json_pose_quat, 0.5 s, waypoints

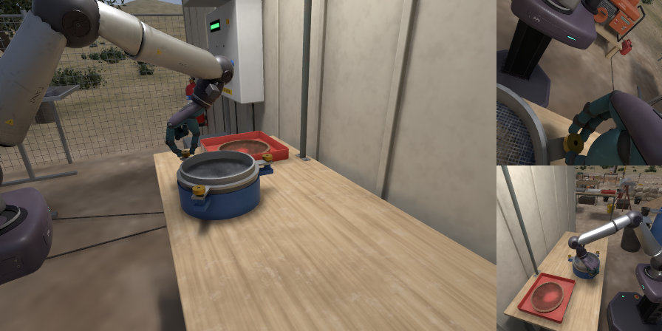R 503 45 905, 0 0 -100, -92 40 0, 17, tips 14 31 124, 24 64 125, 6 63 125, -10 42 56, -22 41 51. Base. Camera 243 -675 1162, 50 77 -39, 83 -56 -4
{"arm": {"position": [0.503, 0.045, 0.905], "rotation": [0.002, 0.548, -0.836, 0.000], "gripper": 0.017, "thumb": [0.014, 0.031, 0.124], "index": [0.024, 0.064, 0.125], "middle": [0.006, 0.063, 0.125], "ring": [-0.010, 0.042, 0.056], "little": [-0.022, 0.041, 0.051]}, "base": [0.000, 0.000, 0.000]}

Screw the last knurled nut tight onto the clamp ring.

{"arm": {"position": [0.503, 0.045, 0.904], "rotation": [0.004, 0.069, -0.998, 0.000], "gripper": 0.003, "thumb": [0.018, 0.051, 0.117], "index": [0.022, 0.054, 0.121], "middle": [0.006, 0.053, 0.121], "ring": [-0.010, 0.043, 0.056], "little": [-0.021, 0.041, 0.052]}, "base": [0.000, -0.001, 0.000]}
